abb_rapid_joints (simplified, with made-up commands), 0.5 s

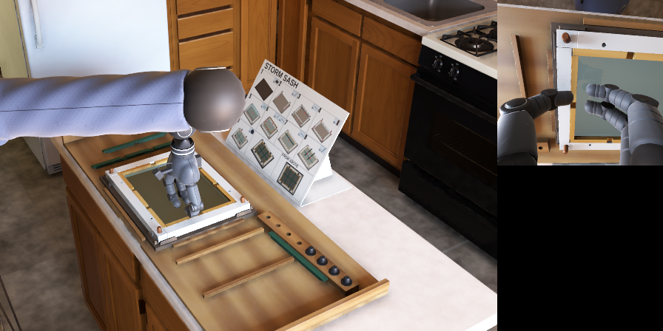R joints 103 45 -121 121 -64 -4 75, 631 -234 73, 1 4 -100, 5 100 4, 18, tips 0 -22 159, 15 18 160, -15 18 161. Torso joints 842. Base. Camera -61 -1521 1150, 48 69 -54, 82 -57 1
MoveAbsJ [102.6,44.8,-121.2,120.8,-64.3,-3.6,75.3], v10, fine, tool0;
g_MoveTo 17.9;
Set_thumb [0.0,-22.1,159.3];
Set_index [15.2,18.4,160.4];
Set_middle [-15.2,18.3,160.5];
Set_torso [842.2];
Set_base [0.0,0.0,0.0];

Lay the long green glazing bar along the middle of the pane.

MoveAbsJ [101.9,32.6,-118.0,117.7,-64.9,-1.4,84.6], v300, fine, tool0;
g_MoveTo 17.4;
Set_thumb [0.0,-22.0,159.3];
Set_index [15.2,19.3,160.4];
Set_middle [-15.2,19.3,160.5];
Set_torso [841.1];
